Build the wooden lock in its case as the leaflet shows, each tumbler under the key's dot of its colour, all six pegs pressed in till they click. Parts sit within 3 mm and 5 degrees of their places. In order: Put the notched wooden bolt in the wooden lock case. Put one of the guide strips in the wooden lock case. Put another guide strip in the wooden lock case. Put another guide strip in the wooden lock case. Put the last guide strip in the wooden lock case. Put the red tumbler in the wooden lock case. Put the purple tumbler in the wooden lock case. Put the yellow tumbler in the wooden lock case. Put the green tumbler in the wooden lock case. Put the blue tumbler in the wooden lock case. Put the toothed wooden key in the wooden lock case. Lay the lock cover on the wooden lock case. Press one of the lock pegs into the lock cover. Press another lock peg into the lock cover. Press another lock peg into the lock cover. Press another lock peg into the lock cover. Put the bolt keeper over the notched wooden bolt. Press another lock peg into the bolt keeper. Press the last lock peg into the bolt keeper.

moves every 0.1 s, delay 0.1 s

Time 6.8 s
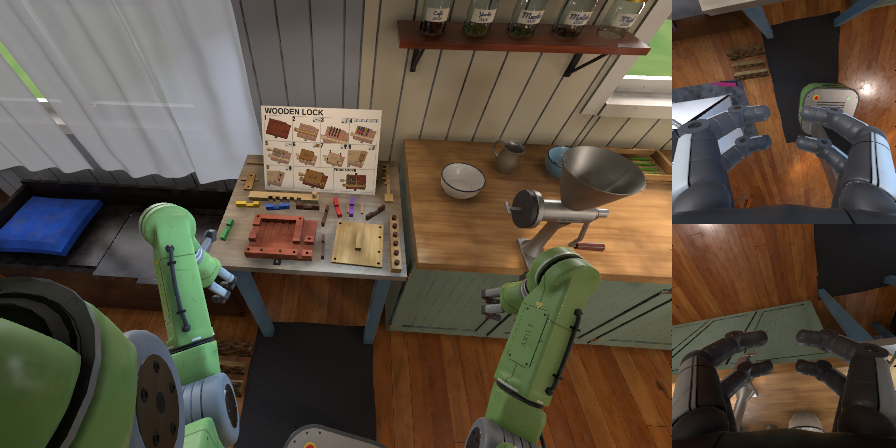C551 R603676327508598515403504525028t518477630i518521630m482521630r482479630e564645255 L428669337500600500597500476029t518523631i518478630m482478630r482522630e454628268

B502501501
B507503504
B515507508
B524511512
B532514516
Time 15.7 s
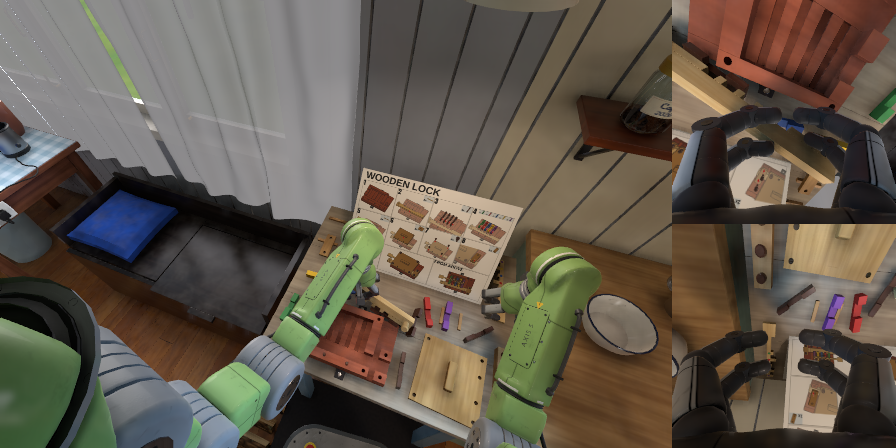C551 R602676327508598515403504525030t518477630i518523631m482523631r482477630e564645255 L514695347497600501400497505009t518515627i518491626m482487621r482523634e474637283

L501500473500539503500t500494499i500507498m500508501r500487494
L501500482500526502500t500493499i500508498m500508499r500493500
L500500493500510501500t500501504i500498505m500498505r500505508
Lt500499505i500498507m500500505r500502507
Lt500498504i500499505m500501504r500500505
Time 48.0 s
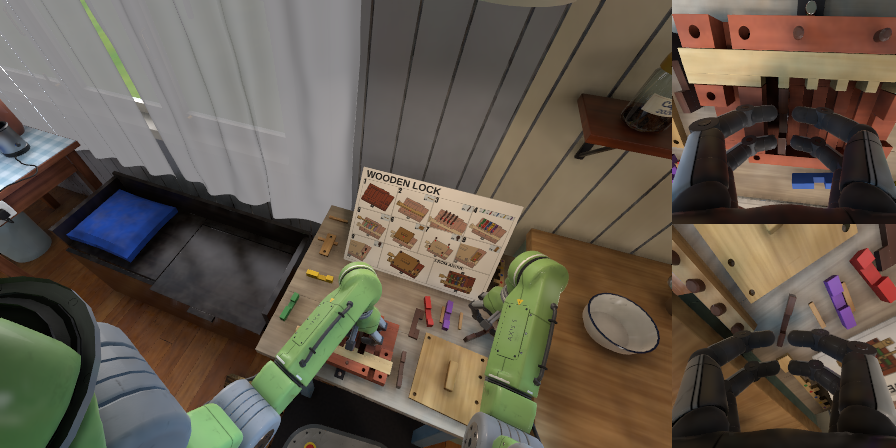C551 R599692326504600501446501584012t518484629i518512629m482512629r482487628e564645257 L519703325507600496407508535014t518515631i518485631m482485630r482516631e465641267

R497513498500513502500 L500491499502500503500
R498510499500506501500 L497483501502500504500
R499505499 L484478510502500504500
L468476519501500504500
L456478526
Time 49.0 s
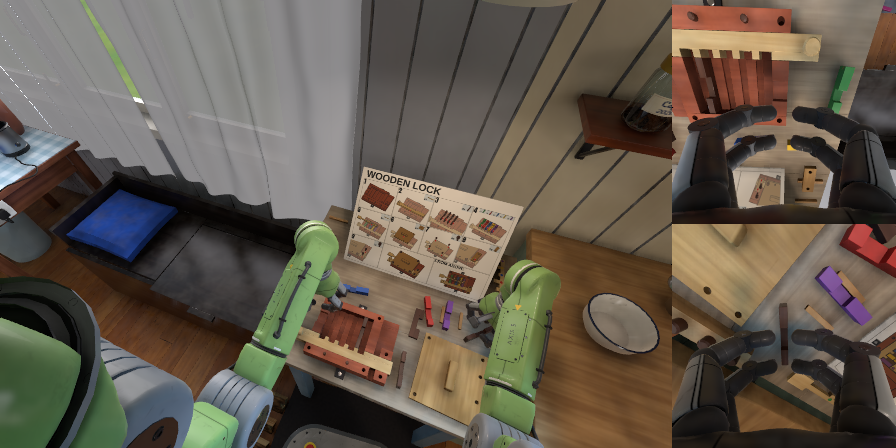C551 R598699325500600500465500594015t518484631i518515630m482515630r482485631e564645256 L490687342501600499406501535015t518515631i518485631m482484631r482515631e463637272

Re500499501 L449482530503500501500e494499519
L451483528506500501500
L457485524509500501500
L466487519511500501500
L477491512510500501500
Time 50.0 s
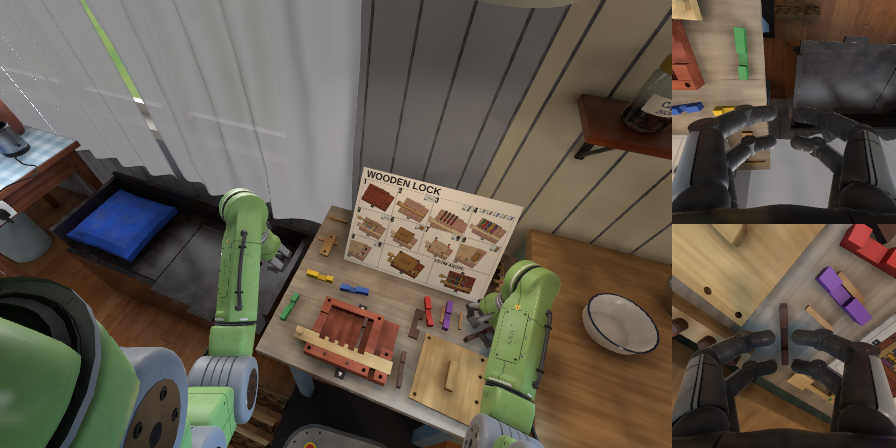C551 R598699325500600500465500594015t518484631i518515630m482515630r482485631e564645256 L457675363500599517406494535015t518515631i518485631m482484631r482515631e457638279

R500506499
R500513499 L499499498501500500500
R500515499500499499500
R500512499t500504500i500497500m500497500r500503500
R500507499501500500500t500506500i500495500m500495500r500505500
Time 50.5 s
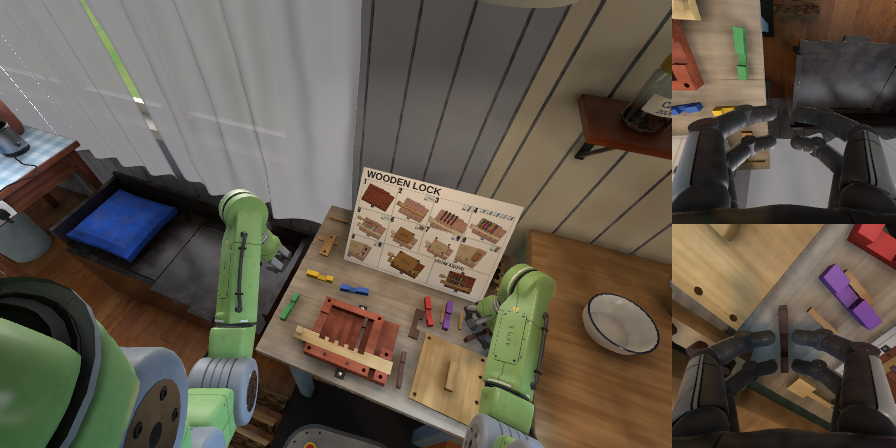C551 R598704325500600499465501593015t518484631i518515630m482515630r482485631e564645256 L457675362500598517406494535015t518515631i518485631m482484631r482515631e457638278

Rr500505500
Rt500504500i500495500m500495500r500505500
Rt500498500i500500501m500499500r500505500
Rt500500498i500497498m500497498r500503498
Rt500503497i500493496m500494496r500506496
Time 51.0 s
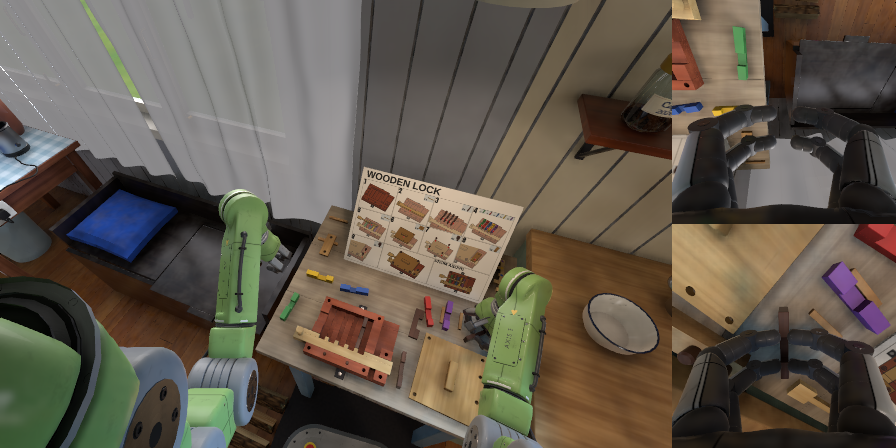C551 R598706325500600500465500593007t518489631i518512631m482512631r482490632e564645256 L457675362500598517406494535015t518515631i518485631m482484631r482515631e457638278

Rt500506496i500490494m500490494r500509493
R500498499t500502499i500496498m500495497r500505497
R500491499t500503499i500495498m500494497
R498481500i500495497r500506496
R489469500499497499500t500504498i500494497m500493496r500507496
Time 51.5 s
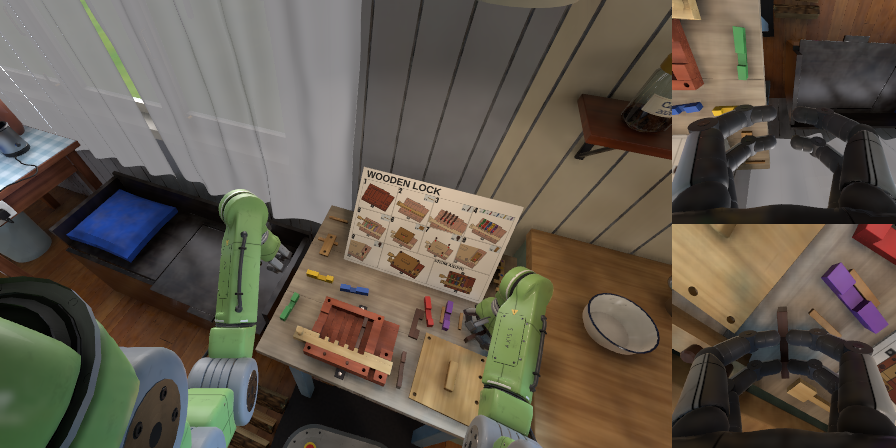C551 R598704325500600500465500594005t518489630i518510630m482511630r482490630e564645256 L457675362500598517406494535015t518515631i518485631m482484631r482515631e457638278

R477463500498493499500i500493496m500492496r500508496
R458476500497488499500t500505497i500492495m500491495r500509495
R442491501495484499500i500491495r500510494
R434499501495482499500
R433501501495482499500
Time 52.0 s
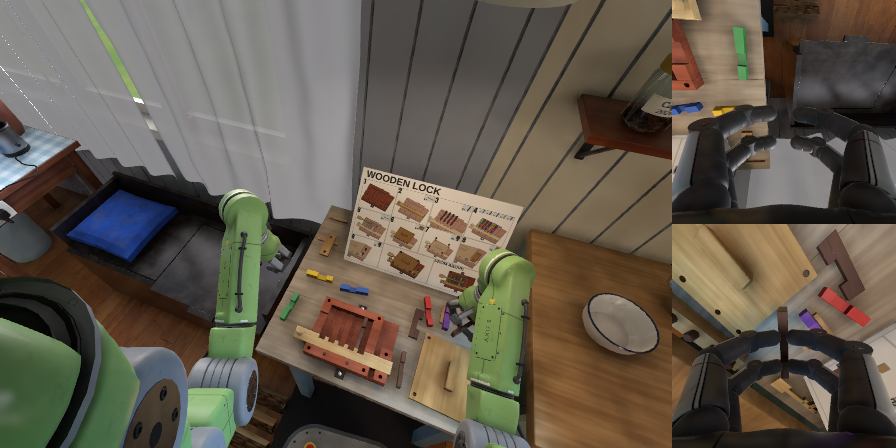C551 R581692326503600497450504586005t518490630i518510630m482511630r482490630e559646255 L457675362500598517406494535015t518515631i518485631m482484631r482515631e457638278

R434500501495481499500
R434500501495481499500
R433500500496481498500
R433500500496482498500
R434500500496482498500
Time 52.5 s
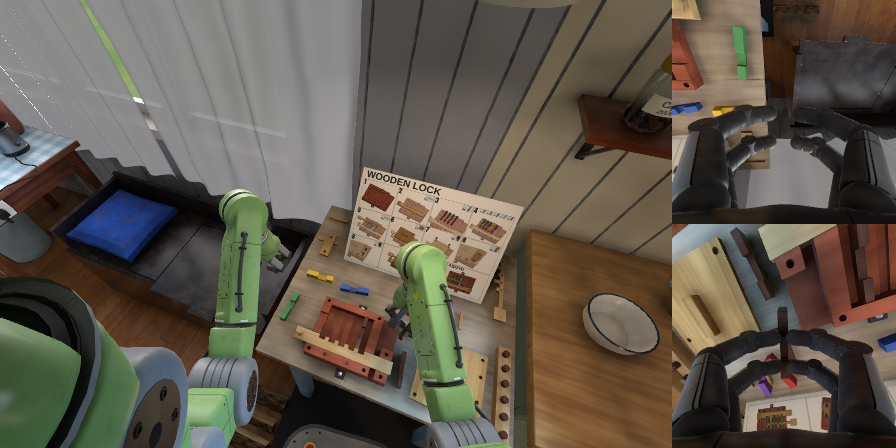C551 R546692326510599490424514563005t518490630i518510630m482511630r482490630e550645258 L457675362500598517406494535015t518515631i518485631m482484631r482515631e457638278

R436500501497482498500
R445502500498485498500
R457504500498488499500
R475507499499492500500 L501499499
R490510499
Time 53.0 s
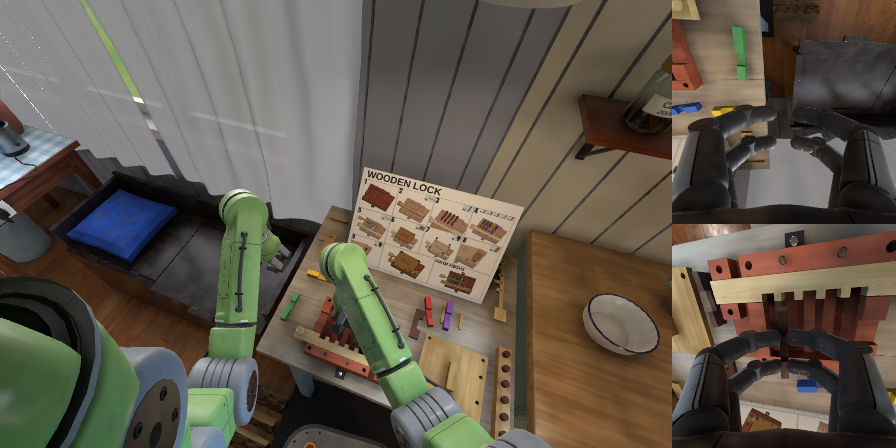C551 R515694327518598488410522537005t518490630i518510630m482511630r482490630e538641266 L458675362500598517406494535015t518515631i518485631m482484631r482515631e458638278

R498507499
hold
hold
hold
hold
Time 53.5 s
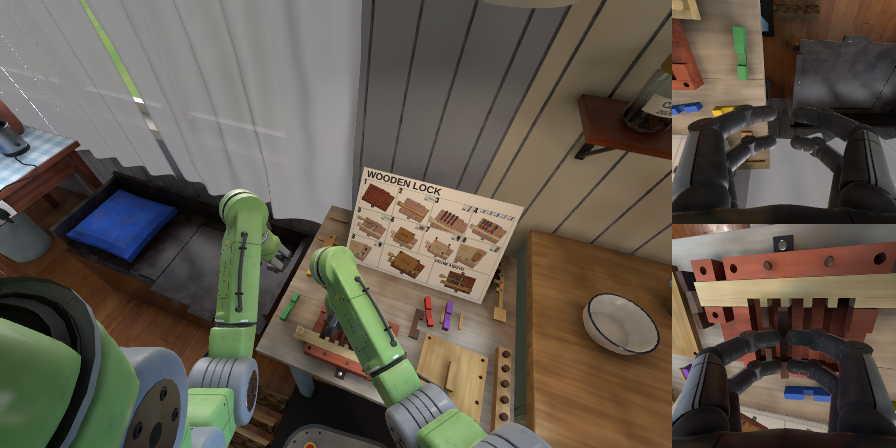C551 R512696327518598488409521535005t518490630i518510630m482511630r482490630e537641266 L457675362500598517406494535015t518515631i518485631m482484631r482515631e458638278

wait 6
R501499499
hold
hold
R502501499500500499500
R502503499500500498500
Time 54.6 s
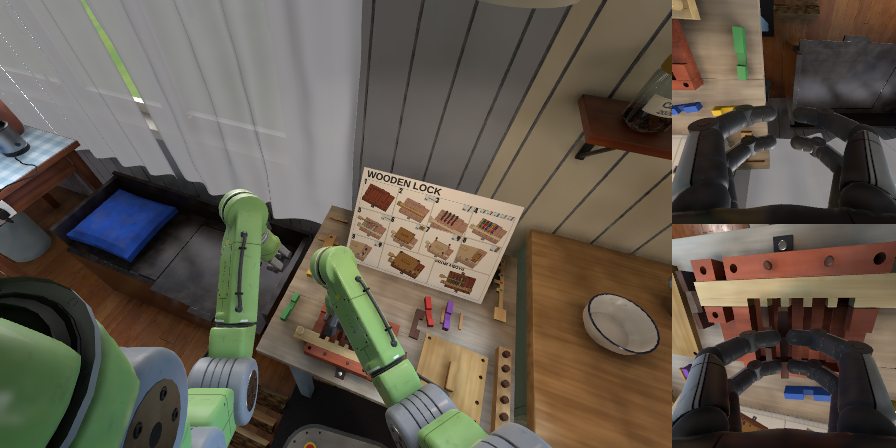C551 R513696327518598488409521535005t518490630i518510630m482511630r482490630e537641266 L458675362500598517406494535015t518515631i518485631m482484631r482515631e458638278

R501503499
R501501500
R501501501
R501502500
R501504499502500499500
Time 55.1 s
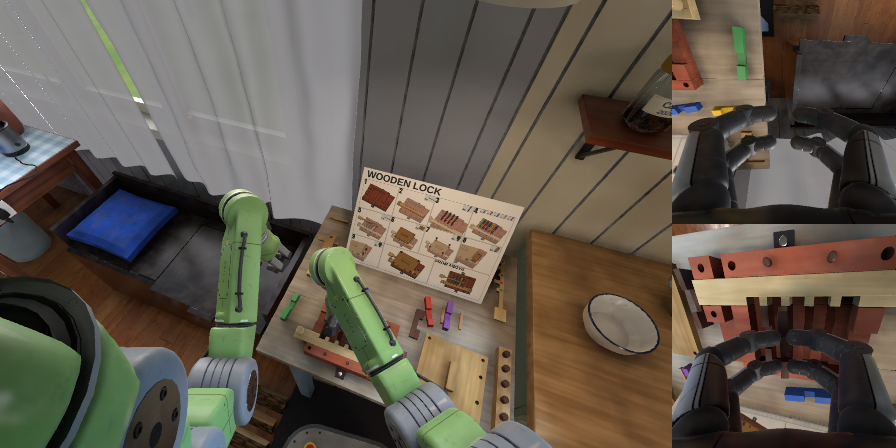C551 R513698327520597488409523535005t518490630i518510630m482511630r482490630e537640266 L458675362500598517406494535015t518515631i518485631m482484631r482515631e458638278

R501507498503500499500
R500508497503500499500
R501508498
R501506499
hold
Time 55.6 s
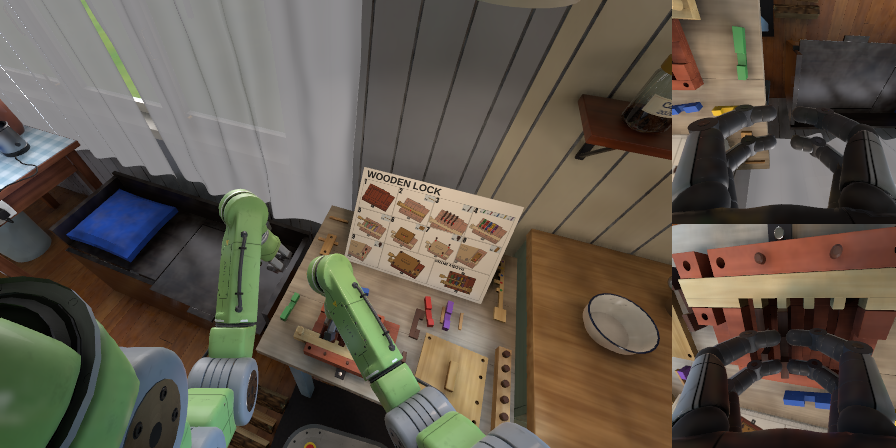C551 R513702327522597491410523536005t518490630i518510630m482511630r482490630e537641265 L458675362500598517406494535015t518515631i518485631m482484631r482515631e458638278

R500500499
R499500499
R499500499
Rt500506496r500509495
R500500499501500502500
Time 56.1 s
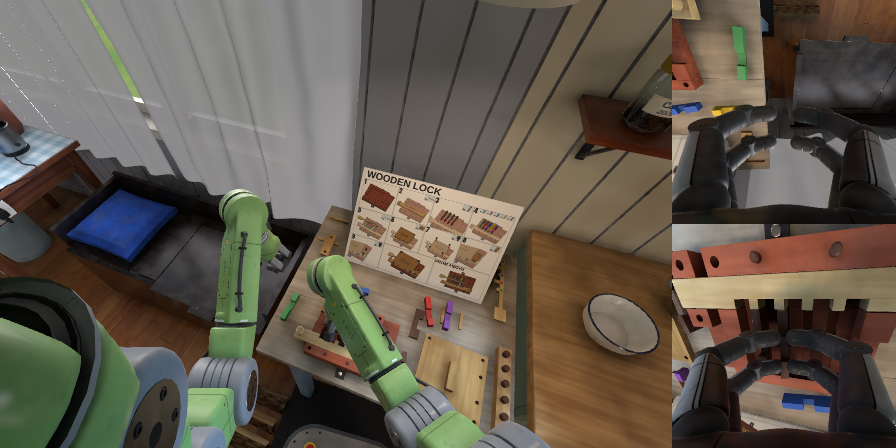C551 R513703327522597492410523536005t518490630i518510630m482511630r482490630e537641265 L458675362500598517406494535015t518515631i518485631m482484631r482515631e458638278

R501501499502500505500
R504501498504500509500
R505500497505500512500
R504500497503500509500
R502500498501500503500
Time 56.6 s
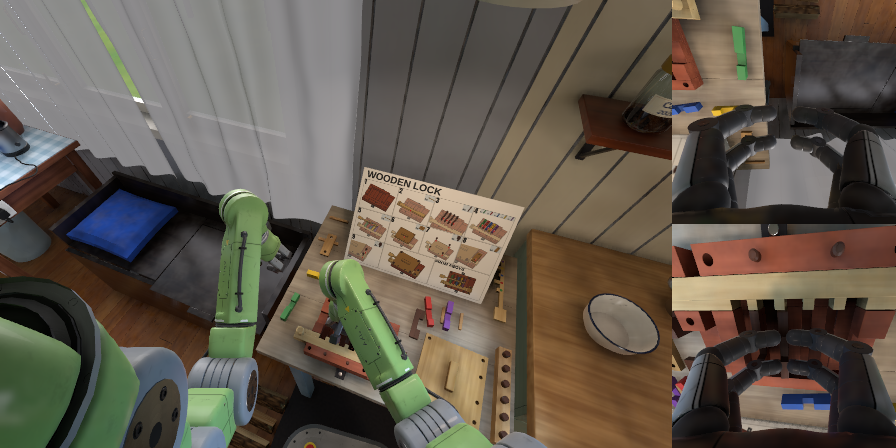C551 R513703327508600497407508537005t518490630i518510630m482511630r482490631e542644259 L458675362500598517406494535015t518515631i518485631m482484631r482515631e458638278

hold
hold
hold
hold
R501499499
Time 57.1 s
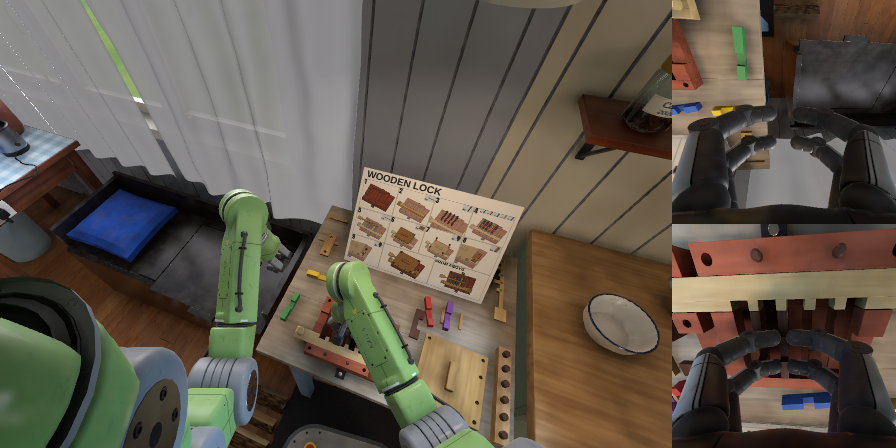C551 R514703327507600497407507537005t518490630i518510630m482511630r482490631e542644259 L458675362500598517406494535015t518515631i518485631m482484631r482515631e458638278

hold
hold
Rt500503498i500496498m500495498r500505498
Rt500501500i500499500m500499500r500501500
Rt500499500i500501500m500501500r500499500
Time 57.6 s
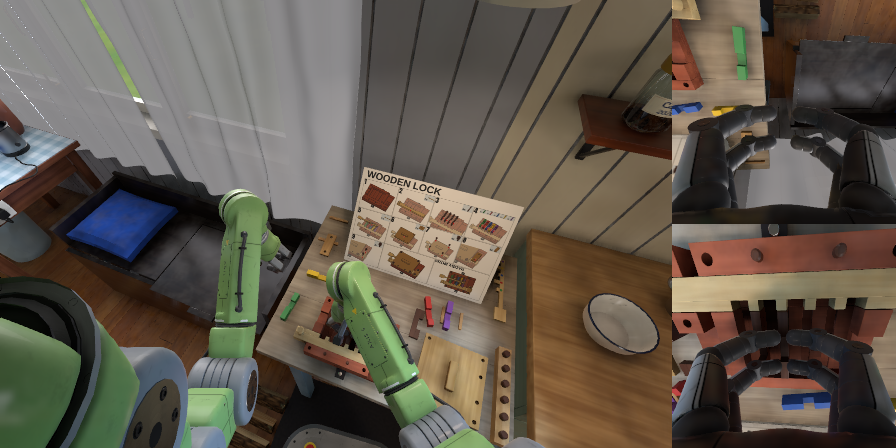C551 R513703327507600497407507536005t518490630i518510630m482511630r482490631e542644259 L458675362500598517406494535015t518515631i518485631m482484631r482515631e458638278

Rt500498500i500502500m500502500r500498500
Rt500497500i500503500m500503500r500497500
Rt500496500i500504500m500504500r500495500
hold
hold
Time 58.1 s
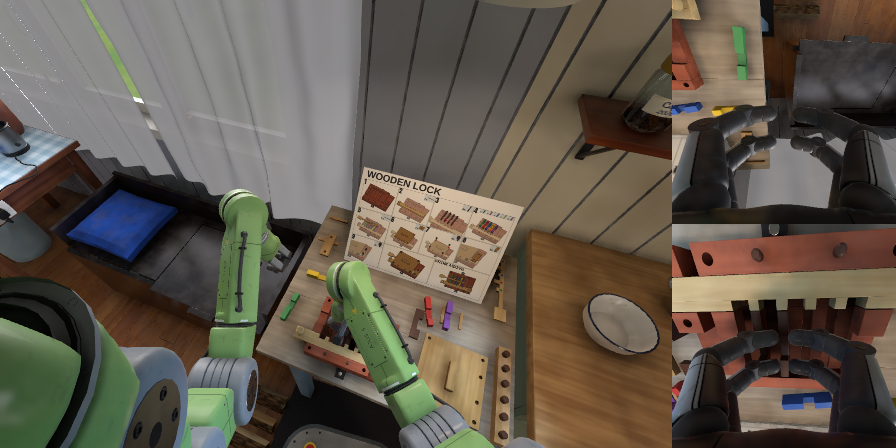C551 R513703327507600497407507537012t518486630i518513630m482514630r482486631e542644259 L458675363500598517406494535015t518515631i518485631m482484631r482515631e458638278

Rr500499500
hold
hold
Rt500500501
hold
Ri500501500
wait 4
R501495499501500501500
R501488499501500503500
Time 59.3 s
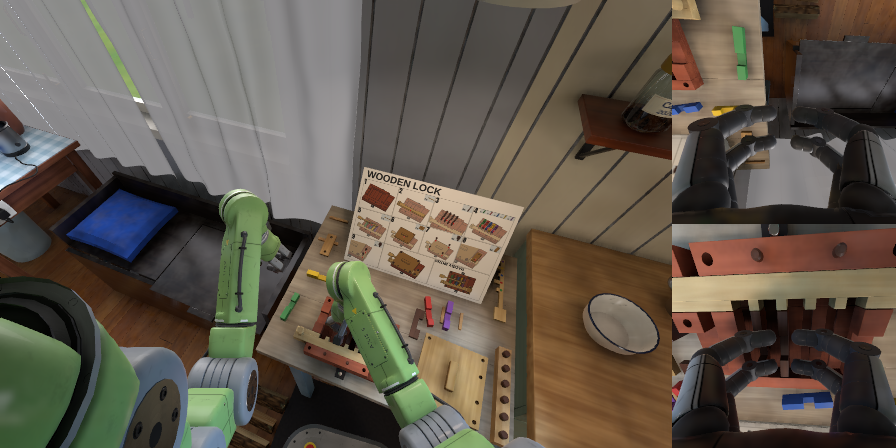C551 R513703327507600497407507537015t518485631i518516630m482515630r482484631e542644259 L458675362500598517406494535015t518515631i518485631m482484631r482515631e458638278

R510480499502500504500 L505500498499498500500t500505500i500495500m500495500r500505500
R525474499502500504500 L513501496498495500500t500511501i500489500m500490500r500511500
R541475499501500503500 L526503492497489500500t500515500i500484500m500485500r500516500
R553481501500500502500 L541506487496482500500t500516505i500482507m500482507r500518507
R560485501 L552508484494477499500t500515511i500481515m500481515r500518514
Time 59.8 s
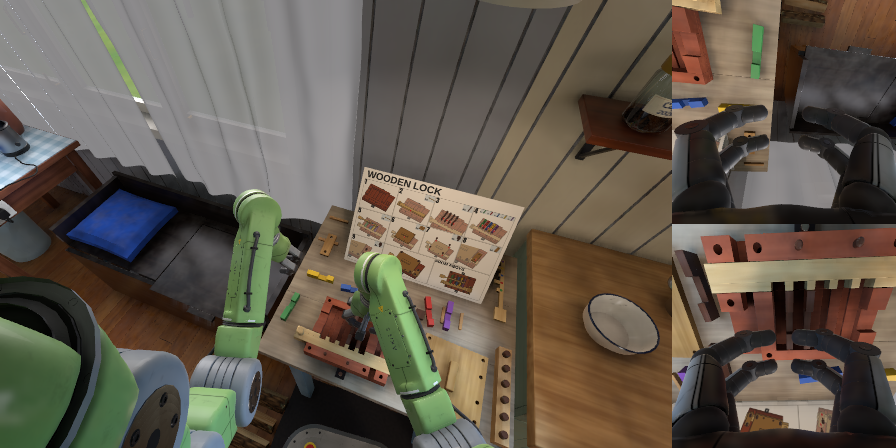C551 R526692327500600500407500537015t518485631i518516630m482515630r482484631e547645255 L466677360498599514403495523039t518528631i518473631m482473631r482527631e459637278

R562486501 L557509483493475498500t500518515i500483514m500483514r500517514
R562487500 L559509483494474497500t501519511i500482509m500482509r500518509
R561486500 L559509483495473497500t501514505
R560486498500500498500 L559509482496473497500e517496506
R560486496501500498500 L559509482498473497500t500502499e517499506
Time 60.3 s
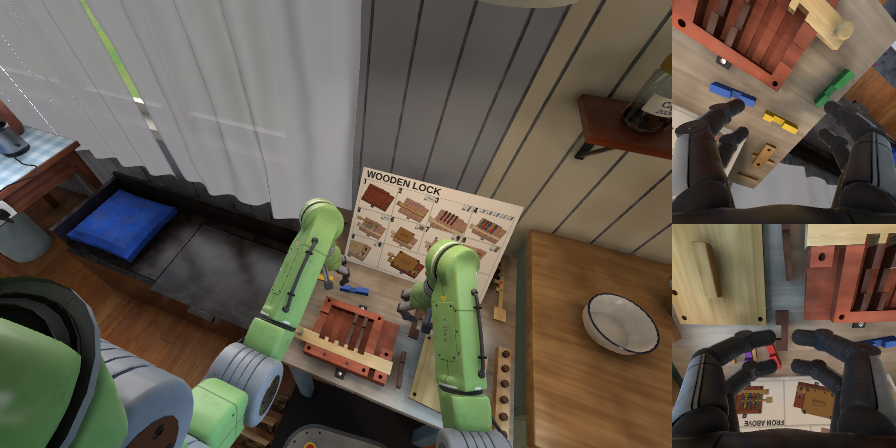C551 R558685328499600500407499536015t518485631i518516630m482515630r482484631e554645254 L496682351497600502403498475091t519554648i518447647m482447647r482553647e466633280

R561487494502500497500 L559509482499474497500
R561487491502500497500e514502504 L559509482500474498500e511496503
R560486488502500496500 L559509482503473501500
R559485486503500496500 L560509481506473504500
R558485484504500496500 L560508482509474509500
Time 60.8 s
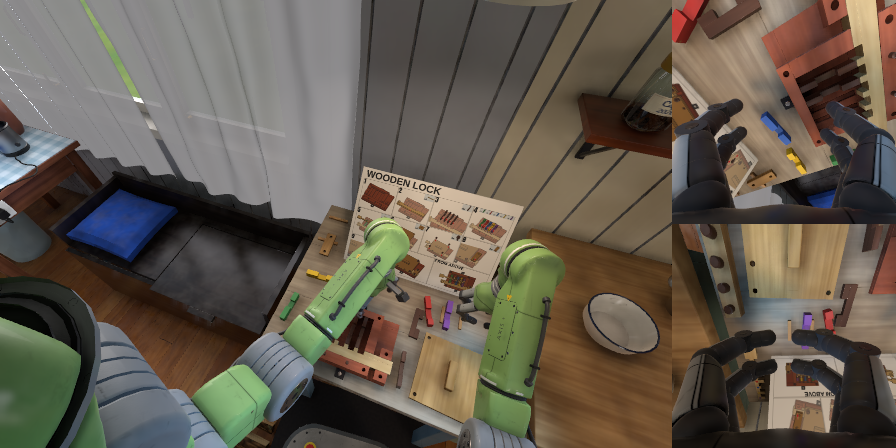C551 R591677324503600505407501536015t518485631i518516630m482515630r482484631e561644255 L528687342496600503427499431093t519554647i518446647m482446647r482554647e478631282

R556487481504501495500 L558510482512475515500
R550487481504501495500 L551511485512479516500
R541489484504500496500 L538514488510485515500
R529492488503500496500 L522515493507491510500
R518494492 L508512497504496504500
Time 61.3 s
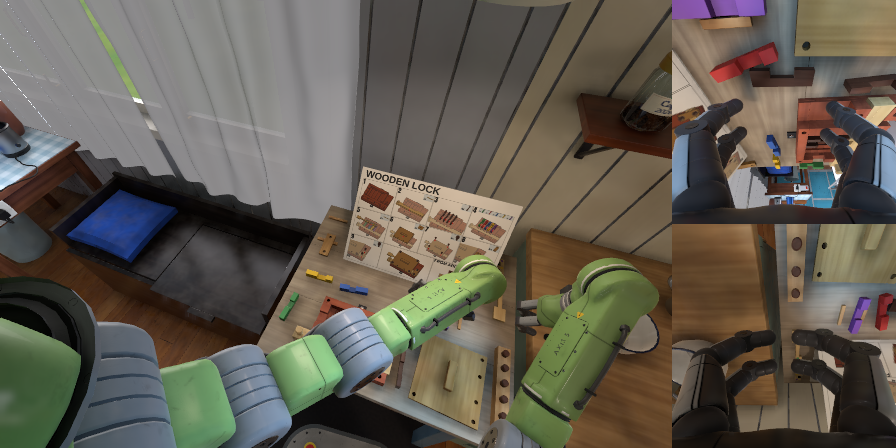C551 R618671315510599513407504537015t518485631i518516630m482515630r482484631e567643253 L553695335464592515460499408093t519555647i518446647m482446647r482554647e511615289

R507496495 L499508499
R501497498500500499500 L497503500
hold
hold
hold
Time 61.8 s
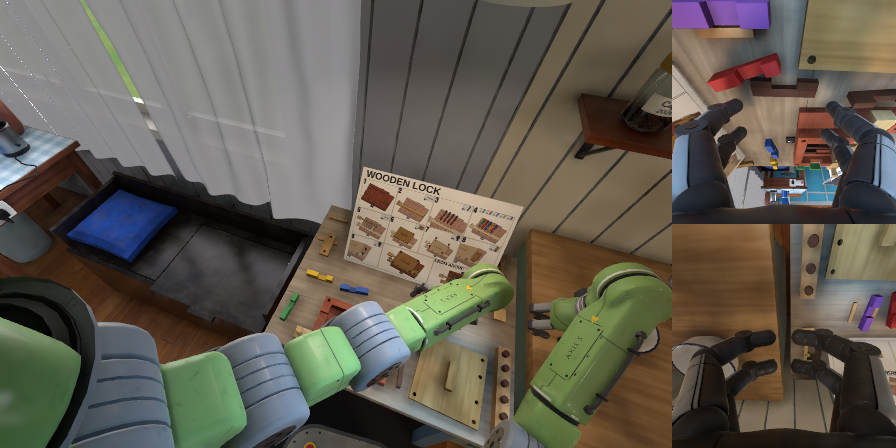C551 R621670314511598513407505537015t518485631i518516630m482515630r482484631e570643253 L554697334464592515461500408093t519555647i518446647m482446647r482554647e513615289

hold
hold
R498499499 L498499499
hold
hold
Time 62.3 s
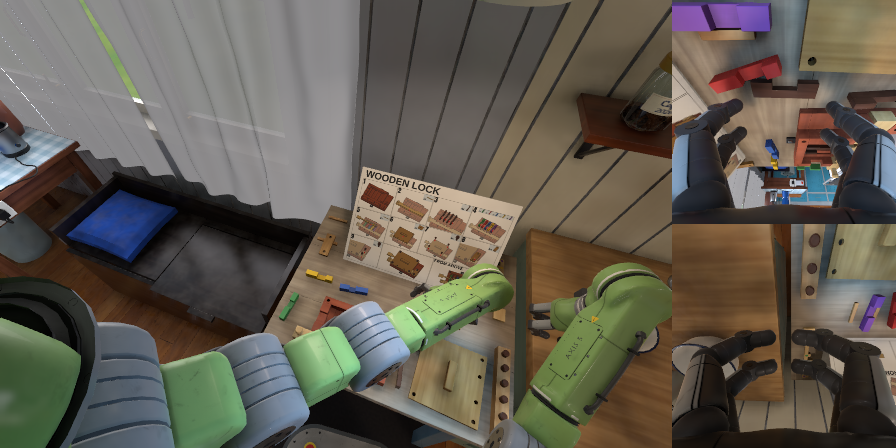C551 R621670314511599513407505537015t518485631i518516630m482515630r482484631e569643253 L554697334464592515460500408093t519555647i518446647m482446647r482554647e512615289

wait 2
R499499499
hold
R497499499
hold
R498498500
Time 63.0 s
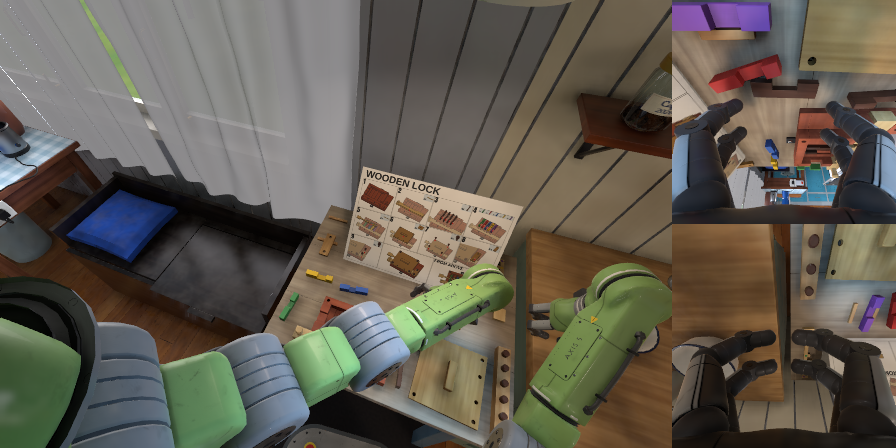C551 R621670314511599513407505537015t518485631i518516630m482515630r482484631e569643253 L554697334464592515460500408093t519555647i518446647m482446647r482554647e512615289

hold
hold
L497505500
L496510501
L495514500
